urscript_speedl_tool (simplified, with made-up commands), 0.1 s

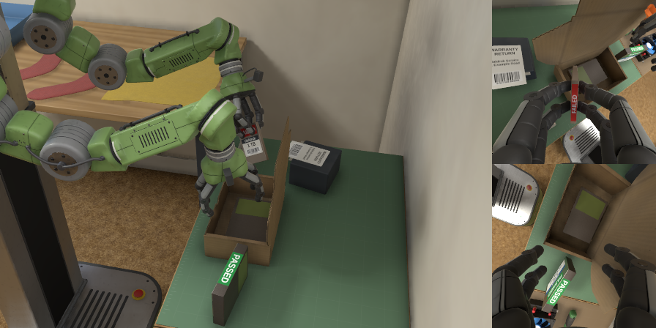R -23 794 872, 13 98 16, 95 -17 25, 92, tips 18 -54 147, 18 54 147, -18 55 147, -18 -54 147. L 15 792 1124, 29 77 -57, -64 -29 -71, 3, tips 18 10 145, 18 -9 146, -18 -9 146, -18 10 146. Base. Camera 978, 1 63 78, 100 -1 0

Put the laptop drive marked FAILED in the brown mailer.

right: speedl(in_tool([0.090, 0.050, 0.012, 0.02, 0.12, 0.03]), a=5)
right: rq_move(68)
right: set_thumb([0.000, 0.000, 0.000])
right: set_index([0.000, 0.000, 0.000])
right: set_middle([0.000, 0.000, 0.000])
right: set_ring([0.000, 0.000, 0.000])
left: speedl(in_tool([0.014, 0.065, 0.068, -0.47, 0.28, -0.96]), a=5)
left: rq_move(255)
left: set_thumb([0.000, 0.000, 0.000])
left: set_index([0.000, 0.000, 0.000])
left: set_middle([0.000, 0.000, 0.000])
left: set_ring([0.000, 0.000, 0.000])
set_base([0.000, 0.000, 0.00])
